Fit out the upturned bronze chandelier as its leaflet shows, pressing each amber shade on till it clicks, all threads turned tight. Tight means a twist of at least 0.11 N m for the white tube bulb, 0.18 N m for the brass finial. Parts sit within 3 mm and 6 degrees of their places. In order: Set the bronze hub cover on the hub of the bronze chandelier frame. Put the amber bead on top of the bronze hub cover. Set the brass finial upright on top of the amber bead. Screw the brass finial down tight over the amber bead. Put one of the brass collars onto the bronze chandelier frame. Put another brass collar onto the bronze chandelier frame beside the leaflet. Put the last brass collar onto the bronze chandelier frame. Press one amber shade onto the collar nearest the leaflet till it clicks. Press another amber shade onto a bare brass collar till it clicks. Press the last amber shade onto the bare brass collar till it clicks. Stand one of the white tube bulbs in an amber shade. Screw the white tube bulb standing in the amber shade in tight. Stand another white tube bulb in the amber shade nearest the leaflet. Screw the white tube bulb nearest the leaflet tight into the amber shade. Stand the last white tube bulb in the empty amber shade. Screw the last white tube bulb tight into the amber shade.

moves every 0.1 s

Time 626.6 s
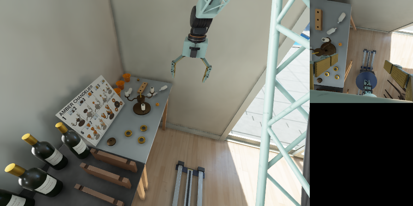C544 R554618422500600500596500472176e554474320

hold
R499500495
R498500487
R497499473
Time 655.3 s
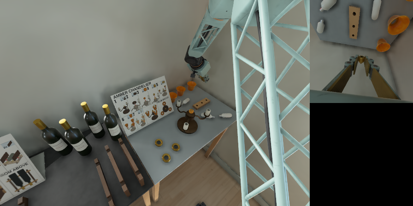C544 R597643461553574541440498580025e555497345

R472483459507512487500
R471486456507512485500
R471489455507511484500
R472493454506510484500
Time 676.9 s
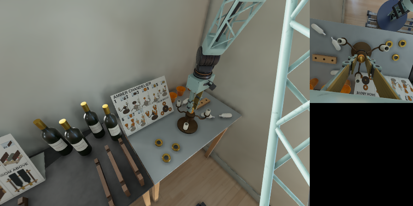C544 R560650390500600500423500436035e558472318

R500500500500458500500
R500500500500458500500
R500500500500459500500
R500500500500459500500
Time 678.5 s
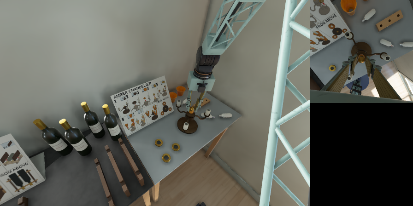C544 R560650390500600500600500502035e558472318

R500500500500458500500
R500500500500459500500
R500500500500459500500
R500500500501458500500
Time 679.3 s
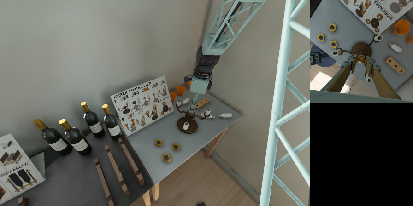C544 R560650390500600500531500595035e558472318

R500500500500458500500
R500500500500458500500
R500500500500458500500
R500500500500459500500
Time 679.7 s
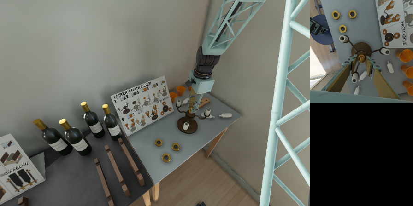C544 R560650390500600500470500595035e558472318

R500500500500459500500
R500500500500471500500
R500500500500487500500
hold
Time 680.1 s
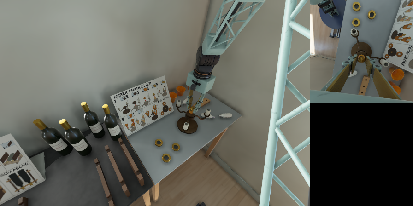C544 R560650390500600500433500575035e558472318

R500500500500500500483
hold
hold
hold
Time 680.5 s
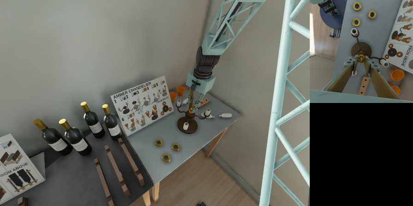C544 R560650390500600500433500575025e558472318

hold
hold
R500500500500501500500
R500500500500513500490
R500500500500529500500
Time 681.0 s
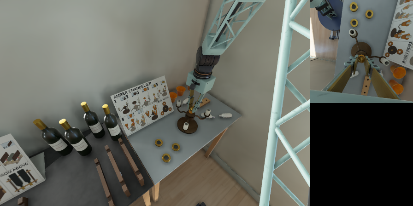C544 R560650390500600500444500583025e558472318

R500500500500539500500
R500500500500541500500
R500500500500542500500
R500500500500542500500
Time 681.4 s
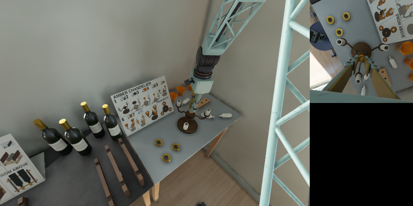C544 R560650390500600500502500600025e558472318

R500500500500541500500
R500500500500541500500
R500500500500542500500
R500500500500542500500
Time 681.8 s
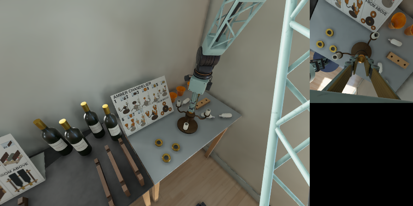C544 R560650390500600500559500581025e558472318

R500500500500541500500
R500500500500541500500
R500500500500542500500
R500500500500542500500
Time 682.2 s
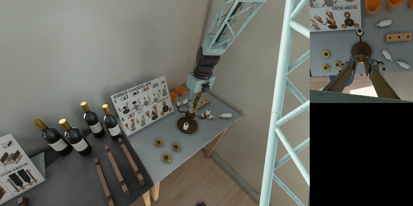C544 R560650390500600500595500532025e558472318

R500500500500542500500
R500500500500542500500
R500500500500542500500
R500500500500541500500
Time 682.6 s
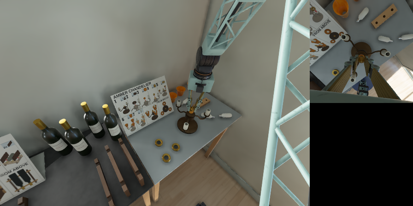C544 R560650390500600500596500471025e558472318

R500500500500541500500
R500500500500542500500
R500500500500542500500
R500500500500541500500
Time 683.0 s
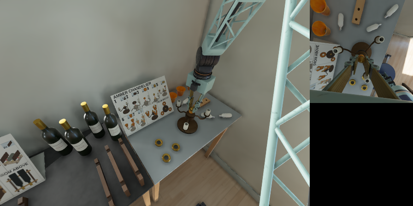C544 R560650390500600500562500421025e558472318

R500500500500542500500
R500500500500542500500
R500500500500541500500
R500500500500541500500
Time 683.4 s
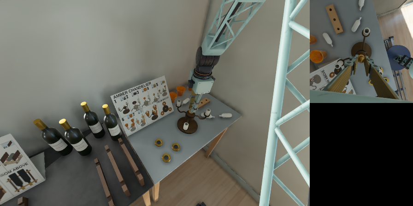C544 R560650390500600500505500400025e558472318

R500500500500542500500
R500500500500542500500
R500500500500542500500
R500500500500542500500
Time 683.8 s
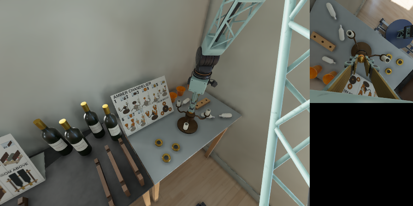C544 R560650390500600500446500416025e558472318

R500500500500541501500
R500500500500541500500
R500500500500542500500
R500500500500540500500
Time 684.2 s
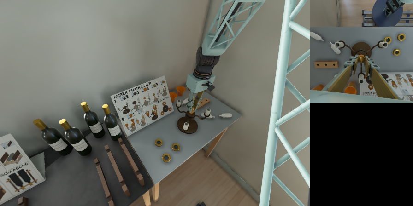C544 R560650390500600500407500463025e558472318

R500500500500526500500
R500500500500510500500
hold
hold
R500500500500500500510
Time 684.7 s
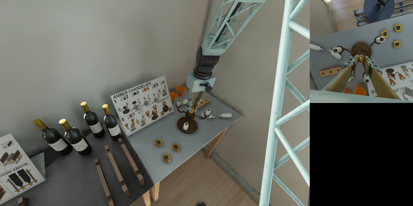C544 R560650390500600500403500478025e558472318

hold
hold
hold
R500500500500492500500
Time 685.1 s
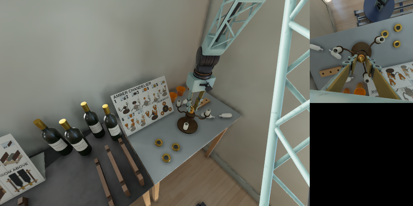C544 R560650390500600500403500478035e558472318

R500500500500476500500
R500500500500463500500
R500500500500459500500
R500500500500458500500
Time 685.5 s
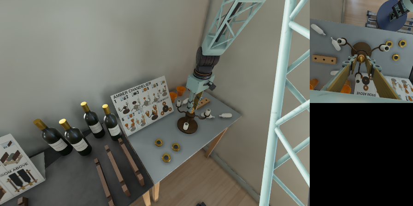C544 R560650390500600500422500437035e558472318

R500500500500458500500
R500500500500459500500
R500500500500459500500
R500500500500458500500
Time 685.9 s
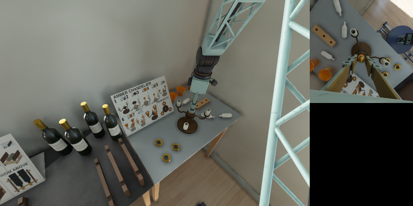C544 R560650390500600500473500404035e558472318

R500500500500458500500
R500500500500458500500
R500500500500459500500
R500500500500459500500
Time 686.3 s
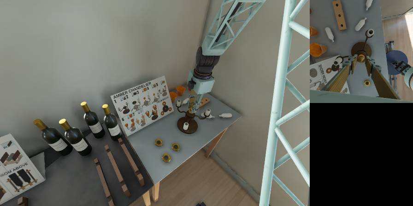C544 R560650390500600500534500406035e558472318

R500500500500459500500
R500500500500458500500
R500500500500458500500
R500500500500458500500
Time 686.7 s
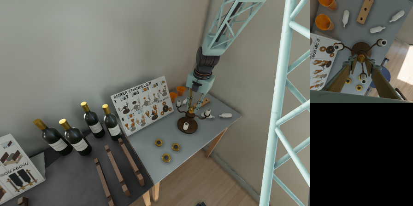C544 R560650390500600500582500443035e558472318

R500500500500459500500
R500500500500459500500
R500500500500459500500
R500500500500458499500
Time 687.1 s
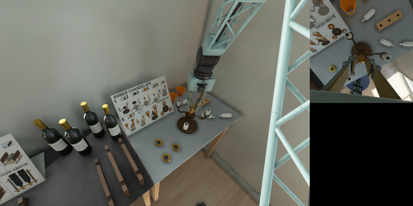C544 R560650390500600500600500501035e558472318

R500500500500458499500
R500500500500459500500
R501500500500459500500
R500500500500458500500
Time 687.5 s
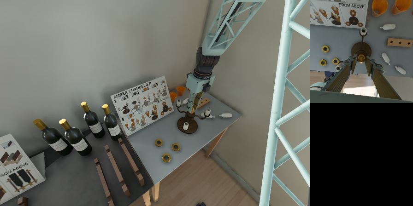C544 R560650390500600500581500558035e558472318

R499500500500458500500
R500500500500459500500
R500500500500459500500
R500500500500458500500
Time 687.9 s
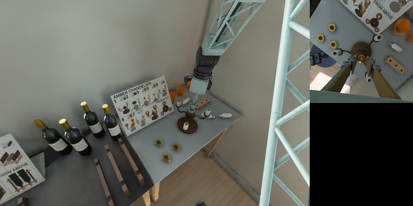C544 R560650390500600500532500595035e558472318

R500500500500458500500
R500500500500459500500
R500500500500459500500
R500500500500458500500
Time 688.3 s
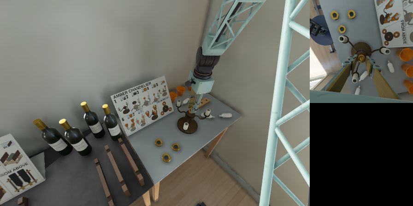C544 R560650390500600500472500596035e558472318

R500500500500458500500
R500500500500469500500
R500500500500486500500
hold
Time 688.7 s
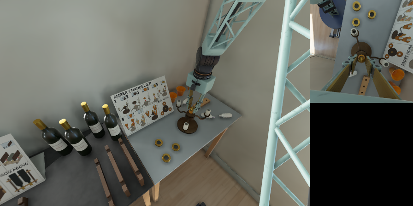C544 R560650390500600500434500575035e558472318

R500500500500501500483
hold
hold
hold
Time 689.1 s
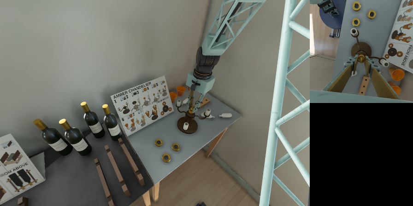C544 R560650390500600500434500575026e558472318

hold
R500500500500510500500
R500500500500527500490
R500500500500539500500
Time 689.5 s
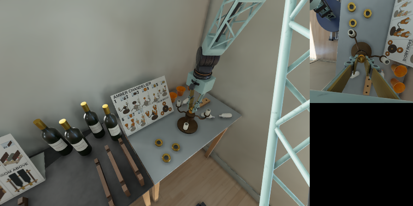C544 R560650390500600500449500586026e558472318

R500500500500542500500
R500500500500541500500
R500500500500541500500
R500500500500542500500
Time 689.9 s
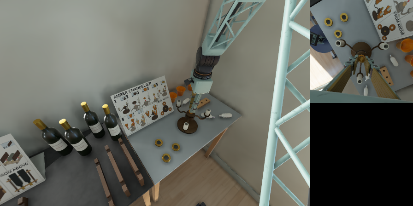C544 R560650390500600500507500600025e558472318

R500500500500542500500
R500500500500541500500
R500500500500541500500
R500500500500542500500
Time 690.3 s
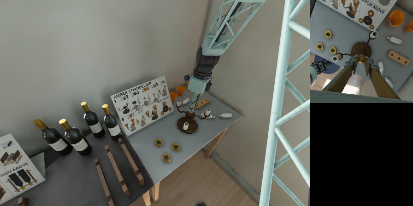C544 R560650390500600500564500577025e558472318

R500500500500542500500
R500500500500542500500
R500500500500541500500
R500500500500541500500
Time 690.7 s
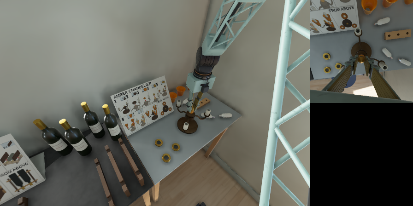C544 R560650390500600500597500526025e558472318

R500500500500542500500
R500500500500542500500
R500500500500542500500
R500500500500542500500
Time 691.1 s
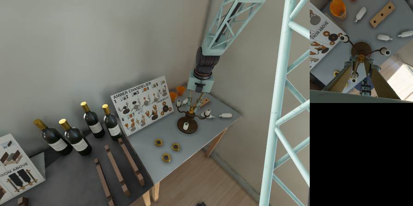C544 R560650390500600500594500465025e558472318

R500500500500541500500
R500500500500541500500
R500500500500542500500
R500500500500542500500
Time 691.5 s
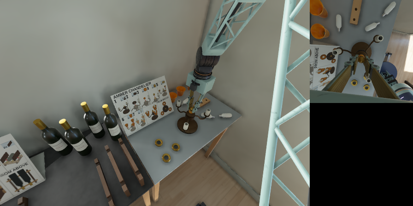C544 R560651390500600500556500417025e558472318

R500500500500542500500
R500500500500542500500
R500500500500541500500
R500500500500541500500
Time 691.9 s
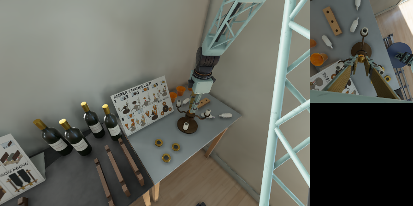C544 R560651390500600500498500400025e558472318

R500500500500542500500
R500500500500542500500
R500500500500542500500
R500500500500541500500
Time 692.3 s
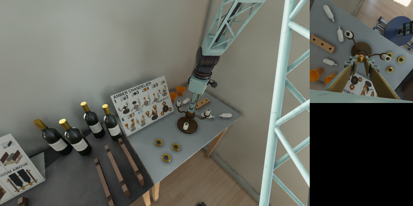C544 R560651390500600500440500420025e558472318

R500500500500541500500
R500500500500542500500
R500500500500541500500
R500500500500528500500
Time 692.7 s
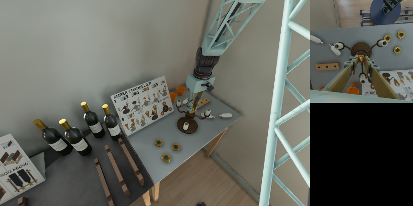C544 R560651390500600500405500468025e558472318

hold
R500500500500502500500
hold
hold
